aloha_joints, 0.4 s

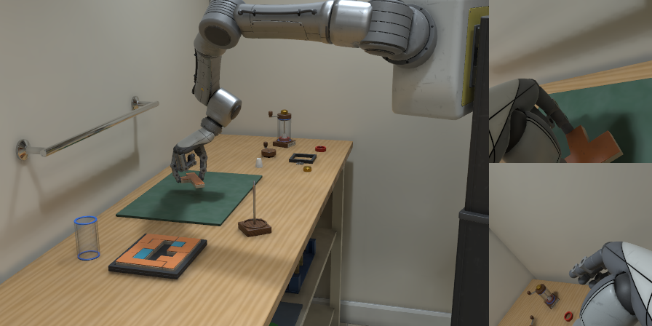R joints -30 33 78 135 -93 79 -115, 293 -485 403, 70 55 -47, 57 -82 -10, 104, tips 9 -10 133, 25 112 135, 7 113 135, -11 113 131. L joints 91 31 -122 72 -107 64 -52, 689 209 70, 2 1 -100, -55 -84 -2, 33, tips 13 -15 134, 16 -80 135, 7 -48 68, -11 -47 60. Torso joints 820. Base. Camera -468 1495 600, 57 -77 -27, -81 -59 -1
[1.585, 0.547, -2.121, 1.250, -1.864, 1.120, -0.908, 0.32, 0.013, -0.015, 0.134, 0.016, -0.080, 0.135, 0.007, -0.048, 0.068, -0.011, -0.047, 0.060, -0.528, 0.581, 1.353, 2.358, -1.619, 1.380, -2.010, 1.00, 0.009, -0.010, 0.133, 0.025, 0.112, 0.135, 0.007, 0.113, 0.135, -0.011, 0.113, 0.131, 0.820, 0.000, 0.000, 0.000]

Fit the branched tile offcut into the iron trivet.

[1.555, 0.642, -2.131, 1.248, -1.677, 1.286, -0.674, 0.17, 0.013, -0.028, 0.133, 0.018, -0.068, 0.133, 0.007, -0.048, 0.068, -0.011, -0.047, 0.060, -0.529, 0.583, 1.354, 2.358, -1.619, 1.381, -2.008, 1.00, 0.009, -0.010, 0.133, 0.025, 0.112, 0.135, 0.007, 0.113, 0.135, -0.011, 0.113, 0.131, 0.820, 0.000, 0.000, 0.000]
